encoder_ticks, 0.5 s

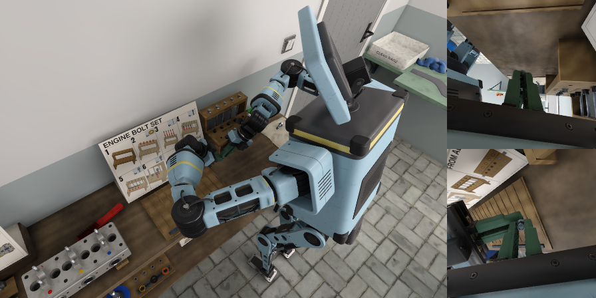R joints 108 -3 -102 104 58 -57 141, 365 197 130, 28 50 -82, -28 -77 -57, 11. L joints 80 67 -76 111 120 -67 97, 377 218 112, -22 -68 -70, 92 -38 8, 6. Torso joints 474. Base. Camera -86 753 1002, 42 -50 -76, -71 -70 7
3278,2010,893,3230,2707,1401,3650,11,2961,2810,1186,3310,3418,1280,3154,6,474,0,0,2048

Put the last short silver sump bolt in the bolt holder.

3278,2010,892,3231,2708,1401,3650,0,2961,2810,1186,3310,3418,1280,3154,26,474,0,0,2048
